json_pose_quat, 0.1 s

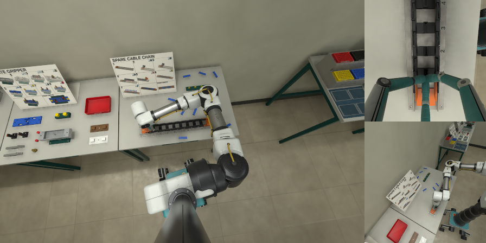R 441 84 45, -1 -4 -100, -77 64 -2, 0, tips 0 -5 199, 5 3 200, -4 3 200. Base. Camera 35 -20 1096, 34 -10 -93, -28 -96 0
{"arm": {"position": [0.441, 0.084, 0.045], "rotation": [0.011, 0.426, -0.905, 0.017], "gripper": 0.000, "thumb": [0.000, -0.005, 0.199], "index": [0.005, 0.003, 0.200], "middle": [-0.004, 0.003, 0.200]}, "base": [0.000, 0.000, 0.000]}

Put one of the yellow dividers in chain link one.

{"arm": {"position": [0.448, 0.075, 0.065], "rotation": [0.011, 0.425, -0.905, 0.017], "gripper": 0.006, "thumb": [0.000, 0.006, 0.196], "index": [-0.009, -0.005, 0.194], "middle": [0.010, -0.006, 0.193]}}
